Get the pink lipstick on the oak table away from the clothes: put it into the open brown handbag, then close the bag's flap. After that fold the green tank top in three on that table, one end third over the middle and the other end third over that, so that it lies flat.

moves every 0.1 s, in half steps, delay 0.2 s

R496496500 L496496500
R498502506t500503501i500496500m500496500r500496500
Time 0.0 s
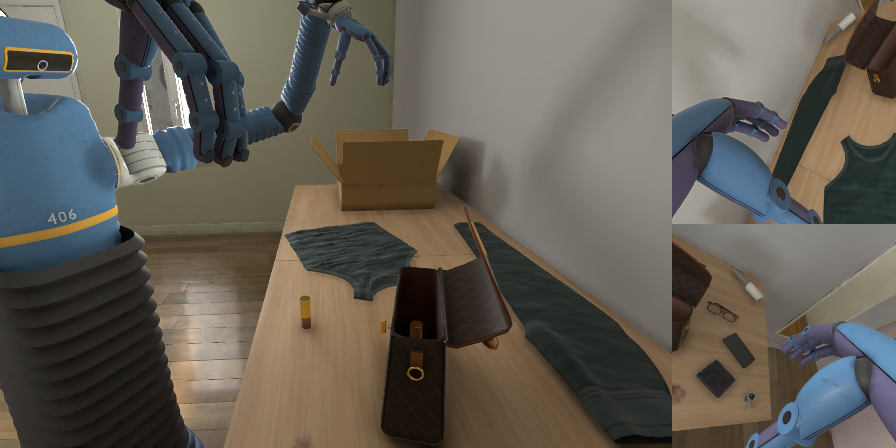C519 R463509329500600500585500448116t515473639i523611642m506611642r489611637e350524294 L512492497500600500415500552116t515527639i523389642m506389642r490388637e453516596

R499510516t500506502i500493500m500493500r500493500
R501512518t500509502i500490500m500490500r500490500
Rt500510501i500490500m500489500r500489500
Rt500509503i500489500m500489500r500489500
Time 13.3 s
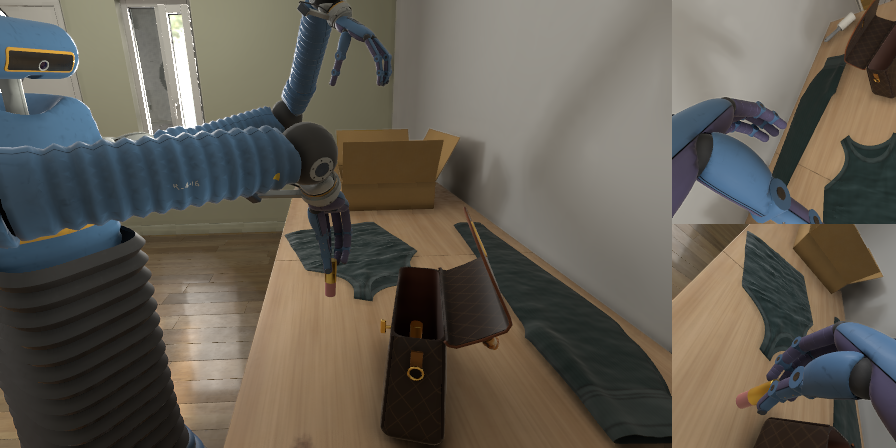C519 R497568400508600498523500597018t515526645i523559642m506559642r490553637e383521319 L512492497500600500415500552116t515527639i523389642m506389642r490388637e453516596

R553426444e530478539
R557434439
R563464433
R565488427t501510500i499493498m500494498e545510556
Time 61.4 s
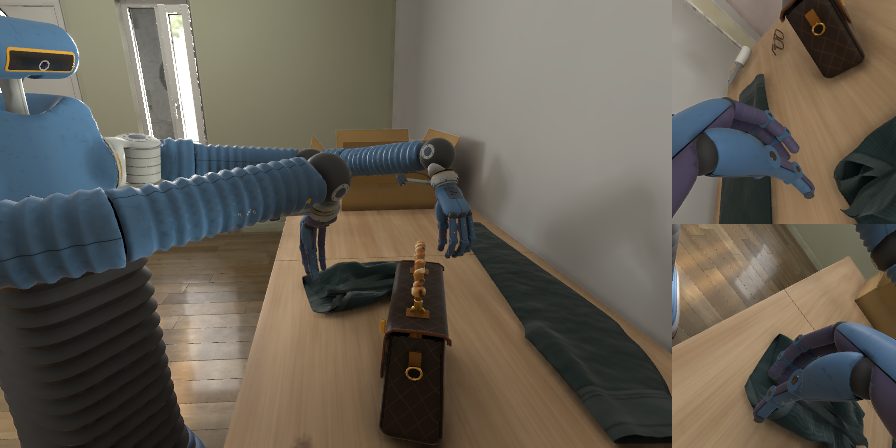C519 R484587423502600493478507597035t515516644i523567642m506567642r489567638e394535331 L565587456500600498477502597036t515484644i523434642m506433642r490433637e474554563

R461462476t500495500i500505500m500505500r500505500e479480475 L513462561t500505500i500495500m500495500r500495500
R461462476t500498500i500502500m500501500r500501500 L513462561t500502500i500499500m500499500r500499500
R461466476t500496500i500504500m500504500r500504500 L515462561t500504499i500496500m500496500r500496500
R463466476t500498500m500502500r500502500 L515462557t500502500i500498500m500498500r500498500
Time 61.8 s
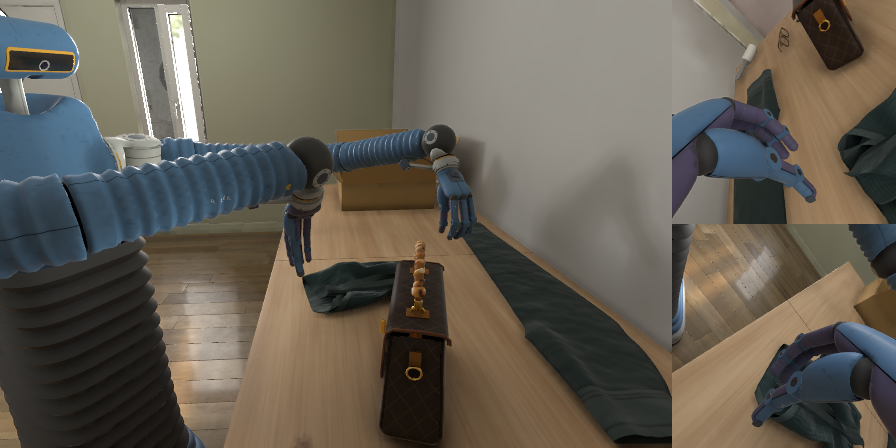C519 R476580418502600493477507597043t515512644i523571642m506571642r489571638e388531323 L569581469500600498477502597044t515488644i523430642m506429642r490429637e473552568

R465468476t500495499i500505500m500505500r500505500 L514466553t500505499i500495500m500495500r500495500
R471472481t500498500i500502500m500502500r500502500 L510470545t500502500i500499500m500499500r500499500
R479480487t500495499i500504500m500504500r500504500 L507478530t500504500i500496500m500496500r500496500e500492500
R486486493t500495499i500504500m500504500r500504500 L501484518t500505499i500495500m500495500r500495500e502492498
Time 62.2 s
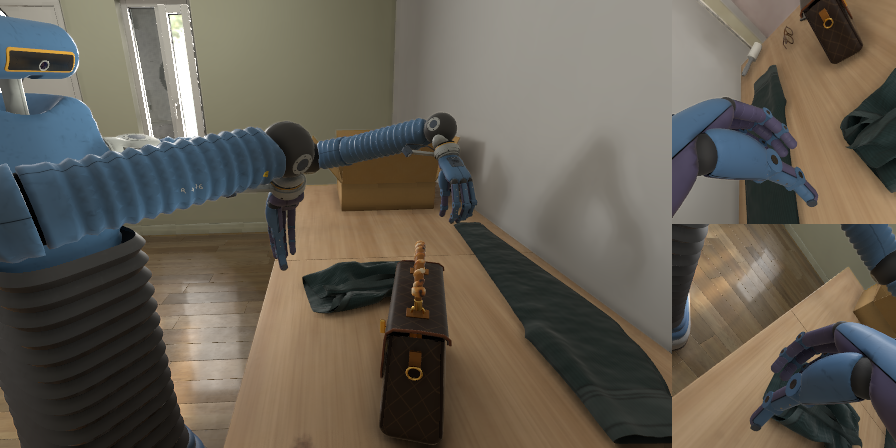C519 R470574414502600493477507597050t514509644i523574642m506574642r489575638e384529319 L572575479500600498478502597050t515491644i523426642m506426642r489425637e472550571

R492492496m500504500r500504500e504494504
Re506498506 L498494502
hold
hold
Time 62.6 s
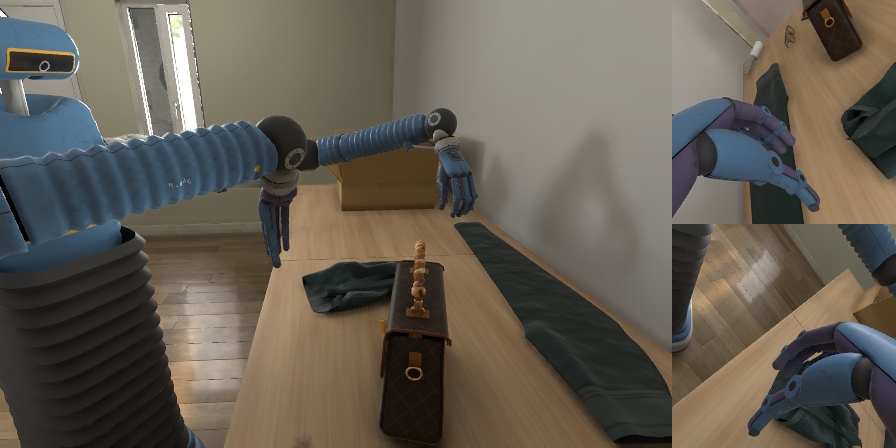C519 R468572412502600493477507597059t514504643i523578642m506579642r489579638e382528317 L573573483500600498478502597059t515495643i523421642m506421642r489420637e471548572

R502502506t501500500 L492502496t500501500i500501500m500501500r500501500
R511508517t500501500i500498500m500498500r500498500 L488506489502500500500t500499500i500502500m500502500r500502500
R526516535504500500500t500504501 L481516481504500500500t500497501i500501500m500501500r500503500
R540526550506500500500t500501500e548526550 L471524471504500500500t500493501i499503499m500501499r500505500
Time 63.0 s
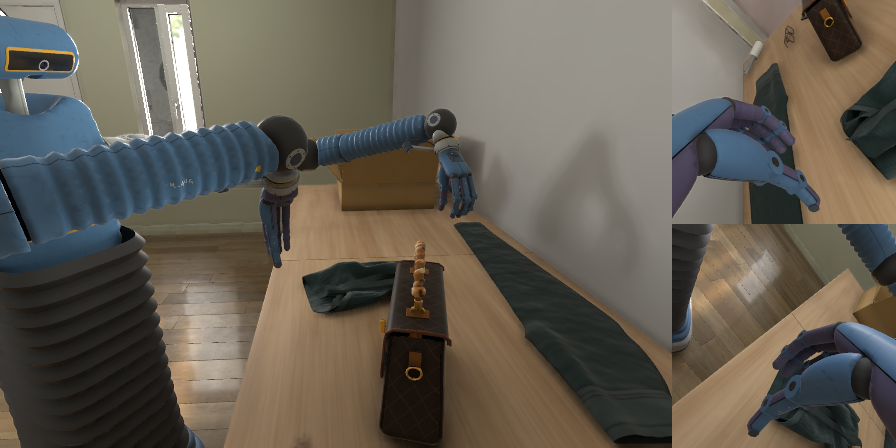C519 R469573413501600493477507597059t515504643i523579642m506579642r489579638e382528317 L572574482500600498477502597059t515495643i523421642m506421642r489420637e471548572

R551536562506500500500t500501500r500498500e557530565 L466532464506500500500t500498500i500503500m500503500r500502500
R557538571506500500500t500504501i500497500m500498500r500496500e561534575 L462538460506500500500t500497500i500505500m500505500r500504500
R559540577508500500500t500501500i500498500r500498500e560540581 L458540456506500502500t500498500r500504500
R559544575508500500500t500504500i500496500m500495500r500497500e556542583 L458542458506500502500t500495500i500505500m500505500r500505500
